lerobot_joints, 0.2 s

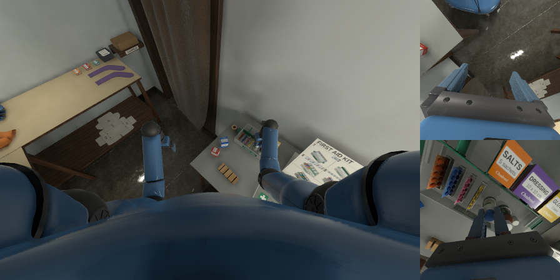R joints 17 16 70 0 -86 161, 510 -345 73, 0 0 -100, 4 -100 0, 21. L joints 5 0 112 0 -110 -5, 435 246 196, 4 1 -100, 0 100 1, 94. Torso joints 831. Base. Camera 94 -2 938, 47 -1 -88, -3 -100 0
{"right_j1.pos": 16.9, "right_j2.pos": 15.7, "right_j3.pos": 70.1, "right_j4.pos": 0.3, "right_j5.pos": -85.7, "right_j6.pos": 160.7, "right_grip.pos": 22, "left_j1.pos": 4.8, "left_j2.pos": 0.4, "left_j3.pos": 111.8, "left_j4.pos": -0.2, "left_j5.pos": -110.1, "left_j6.pos": -4.9, "left_grip.pos": 100, "t1.pos": 831.3, "forward.pos": 0.0, "left.pos": 0.0, "turn_left.pos": 0.0}

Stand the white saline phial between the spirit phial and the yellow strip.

{"right_j1.pos": 16.9, "right_j2.pos": 15.9, "right_j3.pos": 69.9, "right_j4.pos": 0.3, "right_j5.pos": -85.5, "right_j6.pos": 160.7, "right_grip.pos": 34, "left_j1.pos": 4.8, "left_j2.pos": 0.4, "left_j3.pos": 111.8, "left_j4.pos": -0.2, "left_j5.pos": -110.0, "left_j6.pos": -4.9, "left_grip.pos": 100, "t1.pos": 831.3, "forward.pos": 0.0, "left.pos": 0.1, "turn_left.pos": 0.0}
